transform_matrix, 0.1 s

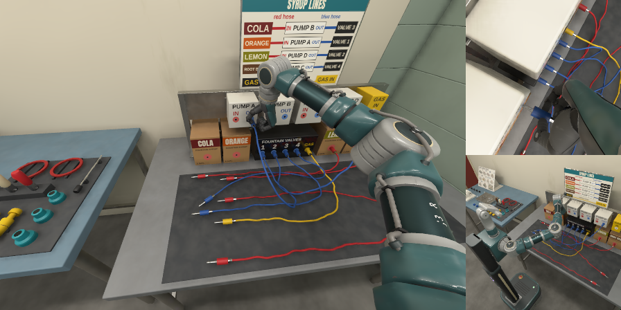R 689 -140 224, 24 61 -76, 5 -78 -62, 4, tips 17 34 106, 19 59 109, 6 45 63, -10 43 56, -22 41 51. Base. Head -6 41. Camera 137 -11 567, 75 -8 -66, -10 -99 0
matrix: 0.970 0.048 0.239 0.689 -0.111 -0.785 0.610 -0.140 0.217 -0.618 -0.756 0.224; gripper: 0.004; thumb: 0.017 0.034 0.106; index: 0.019 0.059 0.109; middle: 0.006 0.045 0.063; ring: -0.010 0.043 0.056; little: -0.022 0.041 0.051
base: 0.000 0.000 0.000
head: -0.104 0.716

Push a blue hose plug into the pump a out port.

matrix: 0.970 0.049 0.238 0.691 -0.110 -0.785 0.610 -0.140 0.217 -0.618 -0.756 0.225; gripper: 0.000; thumb: 0.019 0.055 0.092; index: 0.023 0.036 0.091; little: -0.021 0.041 0.051
head: -0.104 0.717
